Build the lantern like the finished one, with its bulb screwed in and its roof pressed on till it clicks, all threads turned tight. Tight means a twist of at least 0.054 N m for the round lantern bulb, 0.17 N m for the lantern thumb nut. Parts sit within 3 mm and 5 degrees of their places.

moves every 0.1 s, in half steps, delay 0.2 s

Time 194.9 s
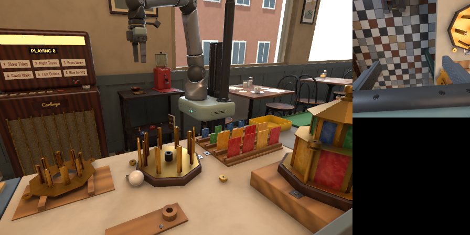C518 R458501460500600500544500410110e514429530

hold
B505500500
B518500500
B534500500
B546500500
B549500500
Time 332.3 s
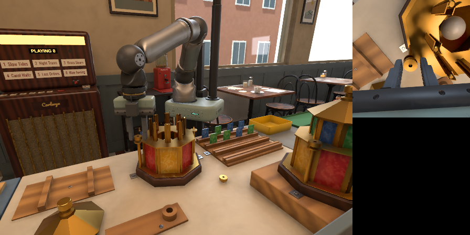C518 R467555381500600500600500507031e516471452

R500500500500388500500
R500498500500388500500e478486509
R500500500500390500500
R501500498500390500500
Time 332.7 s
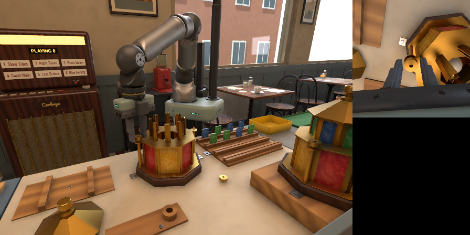C518 R467555381500600500560500580031e510467454

R497498501500390500500e475488510
R500500500500388500500
R503502499500396500500
R500500500498416499500
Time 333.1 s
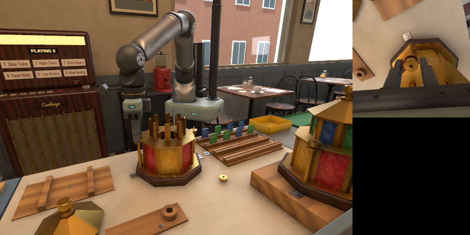C518 R467555381500600500480500598031e505464456

R499500502501444498500e490496505
R500500500500472500500
hold
hold
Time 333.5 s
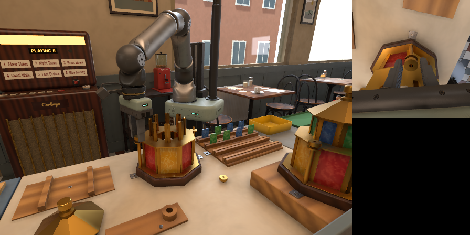C518 R467555381500600500431500573031e500463458

hold
R500500500500502500469
hold
hold
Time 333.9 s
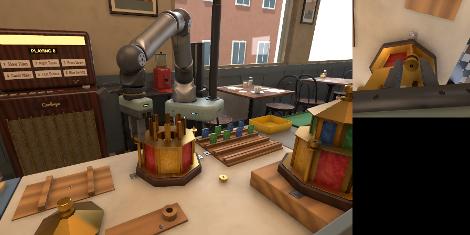C518 R467555381500600500430500572030e501463458

hold
R500500500500510500500
R500500500500534500500
R500500500500560500500
R500500500500586500500
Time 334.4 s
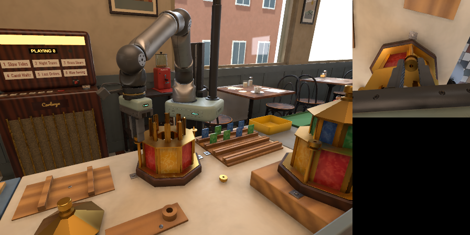C518 R467555381500600500433500574022e501463458

R500500500500604500500e529512491
R500500500500612500500
R500500500500612500500
R500500500500612500500e527514489
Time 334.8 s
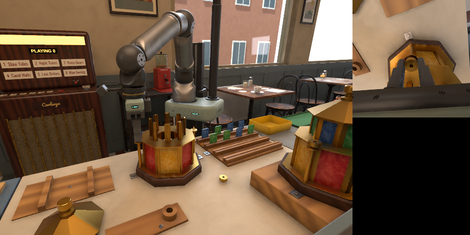C518 R467555381500600500488500599022e505464456

R500500500500612500500
R500500500500610500500
R500500500500610500500e527518491
R500500500500612500500
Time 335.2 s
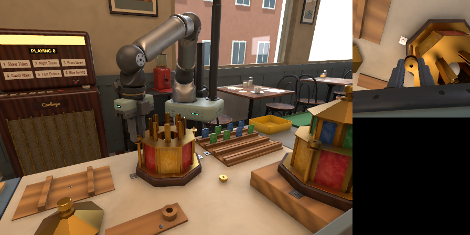C518 R467555381500600500568500574022e511467454

R500500500500612500500
R500500500500610500500e525520490
R500500500500610500500
R500500500500612500500
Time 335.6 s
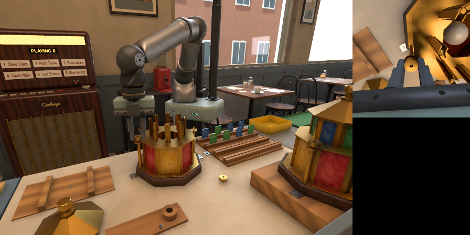C518 R467555381500600500600500498022e516471452

R500500500500612500500e522522491
R500500500500612500500
R502500501500612500500
R500500500500612500500e518524492
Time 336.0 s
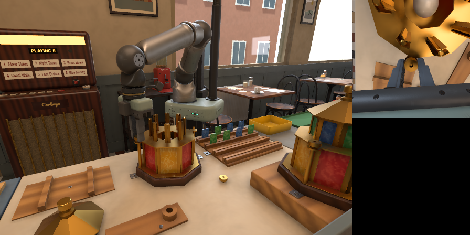C518 R467555381500600500564500423022e521475450

R502500501500610500500
R500500500500610500500
R500500500500610500500e514524490
R502500501500612500500
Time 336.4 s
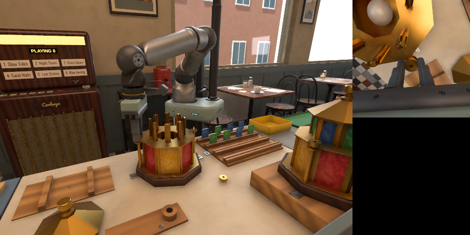C518 R467555381500600500484500401022e525480449

R502500501500604500500
R502500501500584500500e509520493
R500500500500558500500
R501500498500528500500
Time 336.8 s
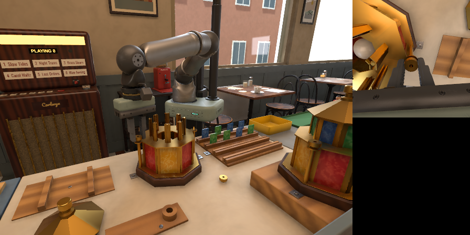C518 R467555381500600500417500445022e528484447

hold
hold
R503500499500500500510
R503500499500500500508
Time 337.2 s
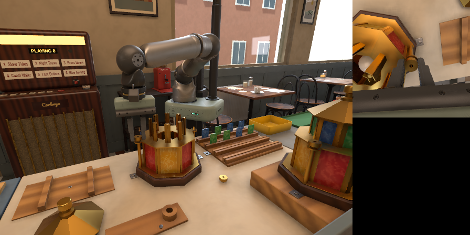C518 R467555381500600500405500469022e529487446

hold
hold
hold
hold
R497500501500498500500
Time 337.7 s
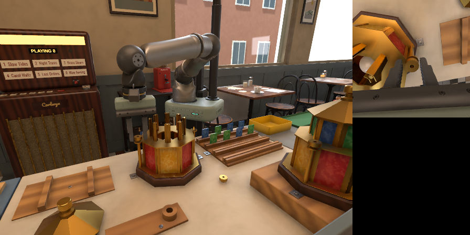C518 R468555381500600500405500470030e529487446

R497500501500478500500
R500500500500452500500
R500500500500424500500
R500500500500402500500e490484505
R499500502500392500500
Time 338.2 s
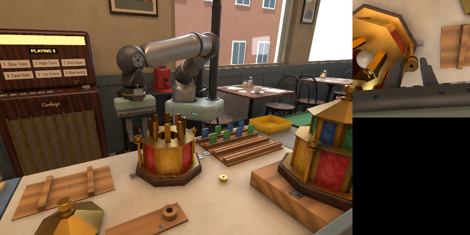C518 R467555381500600500412500453030e528485447

R500500500500390500500e487480506
R498498499500388500500
R500500500500388500500e485480505
R500500500500390500500
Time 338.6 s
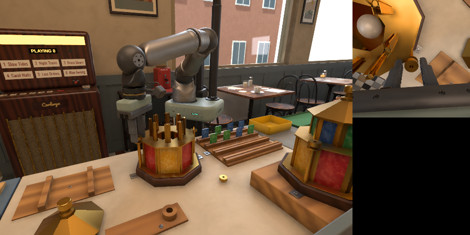C518 R467555381500600500472500404030e526481448

R500500500500388500500
R500500500500388500500e482480508
R500498500500390500500
R500500500500390500500
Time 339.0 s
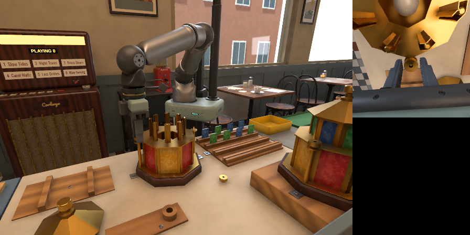C518 R467555381500600500554500416030e522476450

R498500499500388500500e480482508
R500500500500388500500
R502500501500388500500
R499500502500388500500e478484509
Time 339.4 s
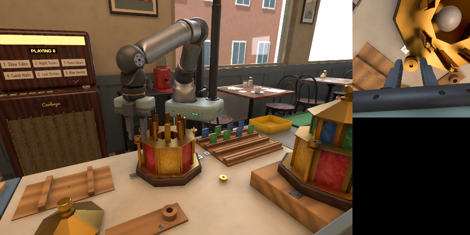C518 R467555381500600500599500485030e517472452

R500500500500388500500
R501500498500390500500
R498498499500390500500e475486510
R500500500500390500500
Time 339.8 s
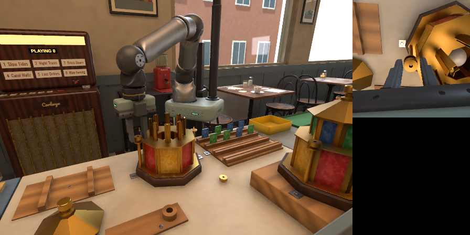C518 R468556381500600500576500565030e512468454

R502500501500388500500
R499500502500388500500e476488508
R500500500500390500500
R501500498500406500500
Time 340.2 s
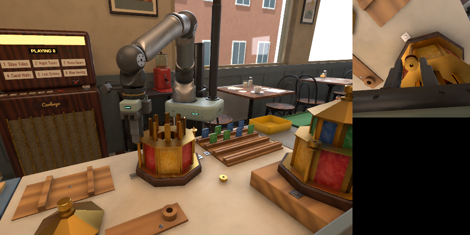C518 R467555381500600500501500600030e506465456

R497498501498428499500
R500500500500458500500e494498504
R500500500500486500500
hold
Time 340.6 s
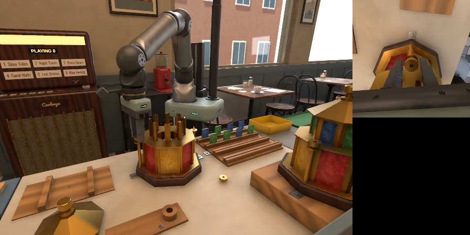C518 R467555381500600500435500576030e500463458

hold
hold
R500500500500500500469
hold
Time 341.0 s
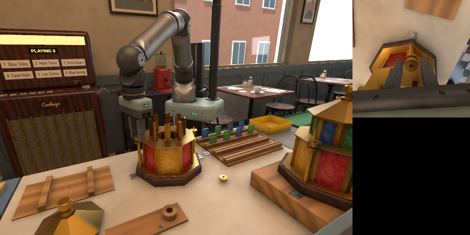C518 R467555381500600500430500572030e501463458

hold
hold
R500500500500502500500
R500500500500522500500
R500500500500548500500
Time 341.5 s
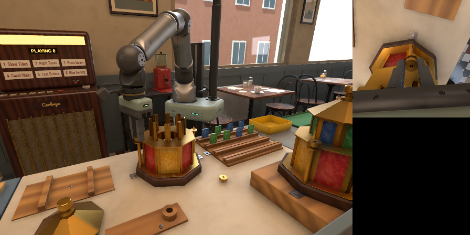C518 R467555381500600500430500572022e501463458

R500500500500576500500
R500500500500598500500e529510491
R502500501500608500500
R502500501500610500500
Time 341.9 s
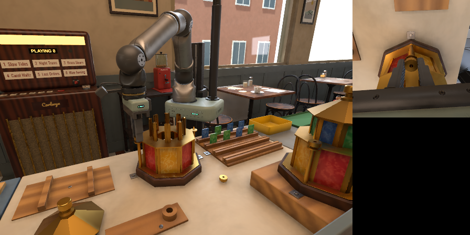C518 R467555381500600500459500591022e502463457

R500500500500610500500e527514489
R500500500500610500500
R500500500500612500500
R500500500500612500500e527518489
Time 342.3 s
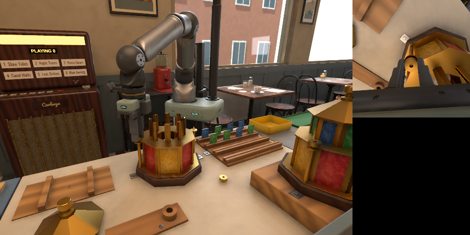C518 R467555381500600500541500591021e509466455

R500500500500610500500
R500500500500610500500
R500500500500612500500e525520490
R500500500500612500500
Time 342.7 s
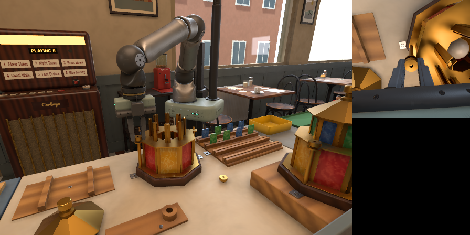C518 R467555381500600500595500530021e515469453

R500500500500612500500
R500500500500612500500e521524488
R500500500500610500500
R500500500500610500500
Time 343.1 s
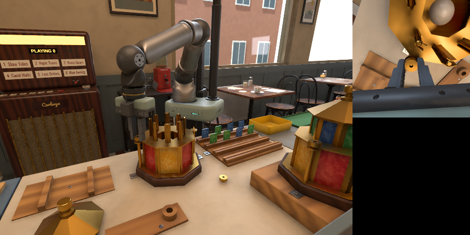C518 R467555381500600500585500447021e520473451

R500502500500612500500e519526490
R500502500500612500500
R500502500500610500500
R500502500500610500500e513522492
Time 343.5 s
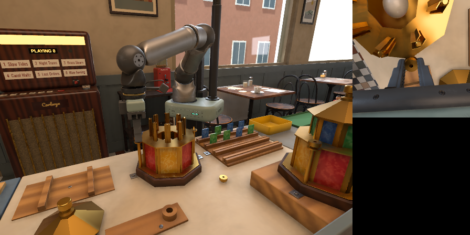C518 R467555381500600500516500401021e524479449

R500502500500612500500
R500502500500610500500e513526492
R500502500500594500500
R500502500500572500500
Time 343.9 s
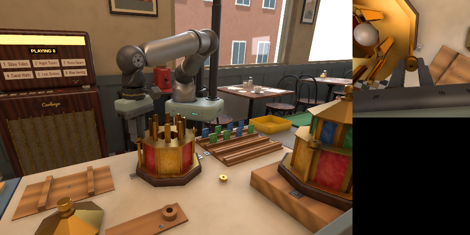C518 R467555381500600500436500423021e527483447

R500500500500544500500
hold
hold
R502500501500500500510
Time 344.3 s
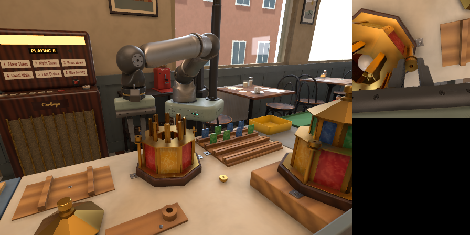C518 R467555381500600500405500468021e528486446

hold
R500500500500498500500
R498500499500478500500
R500500500500452500500e497496501
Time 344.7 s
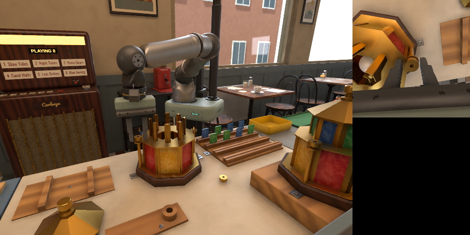C518 R467555381500600500405500469031e529486447

R500500500500424500500
R500500500500402500500
R498500499500392500500e490482505
R500500500500390500500
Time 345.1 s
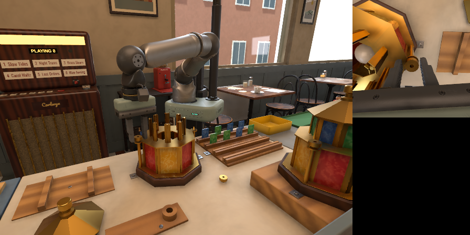C518 R468556381500600500421500439031e528485447

R500500500500388500500
R499500502500388500500e485478507
R500500500500388500500
R500500500500390500500
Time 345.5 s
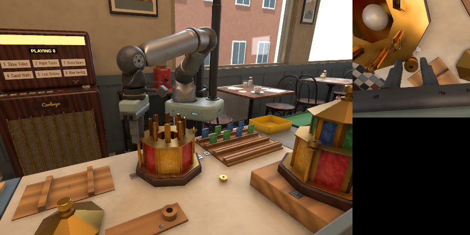C518 R467556381500600500493500400031e525480449

R500498500500390500500e483482507
R500500500500388500500
R500502500500388500500
R498498499500390500500e480482508
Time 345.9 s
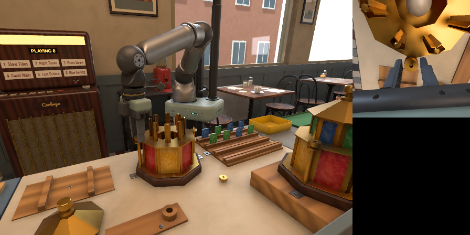C518 R467555381500600500571500429031e521475450

R500500500500390500500
R502500501500388500500
R497498501500388500500e478484509
R500500500500390500500
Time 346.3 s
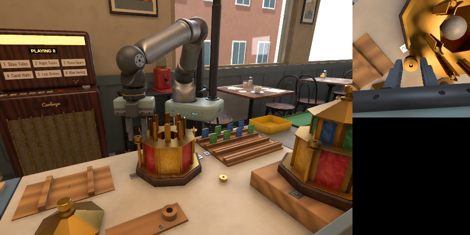C518 R468556381500600500600500507031e516471452

R501502498500390500500
R500498500500388500500
R500500500500388500500e478486509
R500500500500390500500
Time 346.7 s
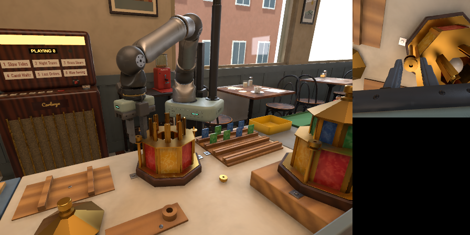C518 R467556381500600500561500580031e510467454

R500500500500390500500
R500500500500390500500e475490510
R500500500500406500500
R500500500500428500500
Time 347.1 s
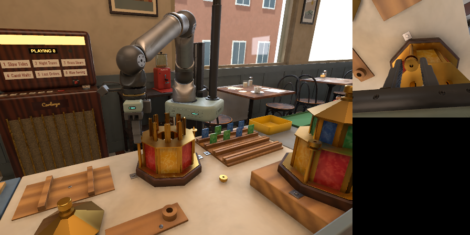C518 R467556381500600500480500598031e504464456

R499500502500458500500
R500500500500484500500
hold
hold
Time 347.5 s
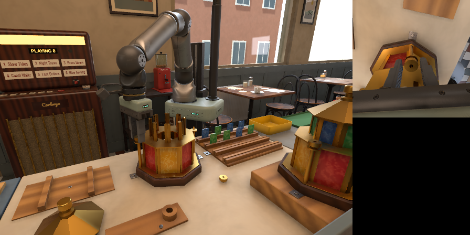C518 R467556381500600500431499573031e501463458

R500500500501502498469
hold
hold
hold
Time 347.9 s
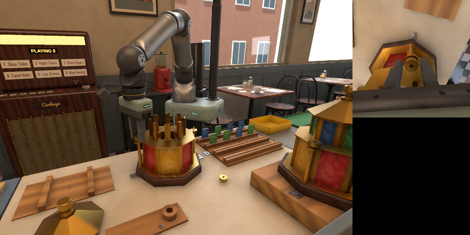C518 R467555381500600500430500572023e500463457

hold
R500500500500520500500
R500500500500548500500e518504496
R500500500499576502500
R500500500499598502500
